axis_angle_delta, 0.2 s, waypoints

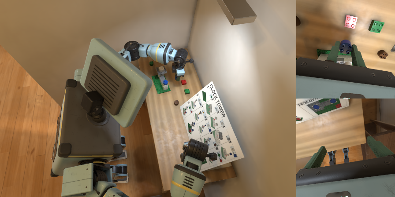R 500 -210 204, 0 0 -100, 0 -100 0, 110. L 584 367 80, 1 1 -100, 0 -100 -1, 31. Base. Camera 315 -363 1116, 4 49 -87, 99 -13 -3

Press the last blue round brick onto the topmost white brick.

right position: 0.0 0.0 0.0
left position: -2.2 1.4 4.1; rotation: -0.12 0.16 0.98 2.5; gripper: 0.0
base: 0.0 0.0 0.0
